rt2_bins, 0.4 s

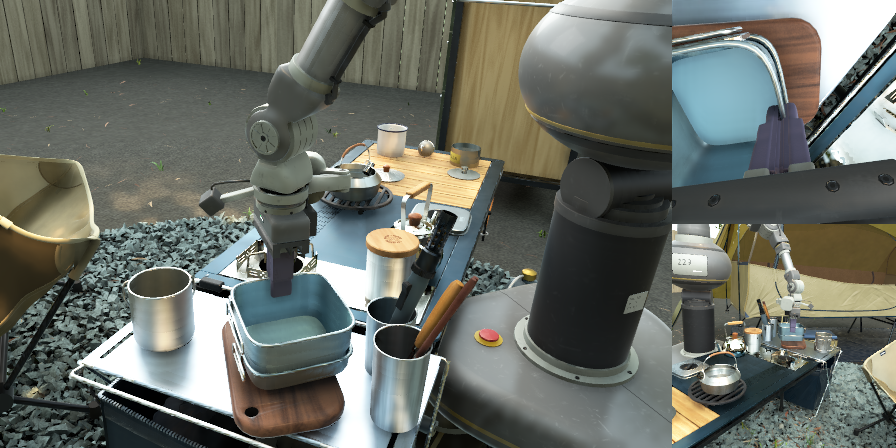R 103 490 423, 4 0 -100, 100 -2 4, 3. Camera -530 702 832, 82 -38 -42, -40 -91 4

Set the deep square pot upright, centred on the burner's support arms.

0 129 128 125 129 142 128 255
